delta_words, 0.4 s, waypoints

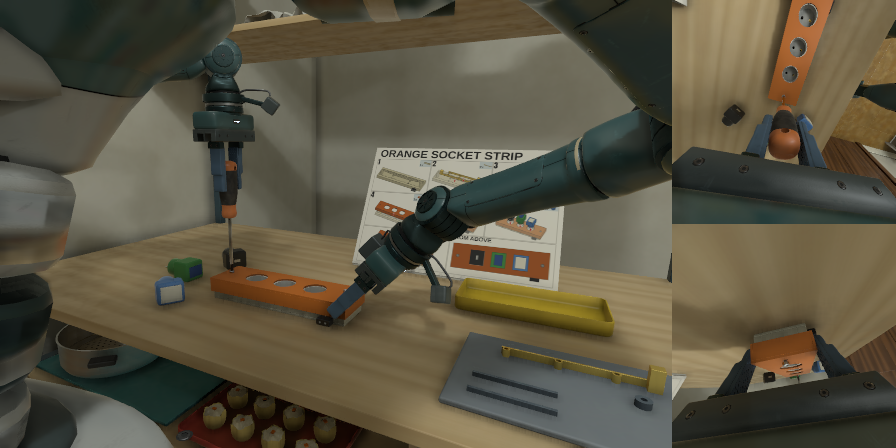R 23 250 614, -61 73 30, -45 -1 -89, 78. L -191 76 719, 1 100 0, -39 0 -92, 33. Base. Camera 281, 0 20 98, 100 -1 0

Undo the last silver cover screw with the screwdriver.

R right 0 close 10 L left 1 up 8 cw 12 close 33 B500500500
